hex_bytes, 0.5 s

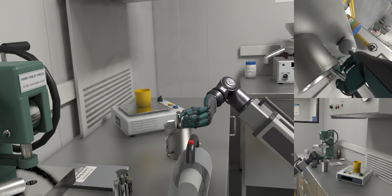R 107 318 1034, -98 9 -16, 18 40 -90, 32, tips 15 24 122, 21 71 123, 4 71 123, -13 72 119, -28 73 108. Camera 1315, -1 22 98, 100 6 0

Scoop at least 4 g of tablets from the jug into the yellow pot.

7B9829879A118E97E5A7A800800800800800800800800800800800800800800800
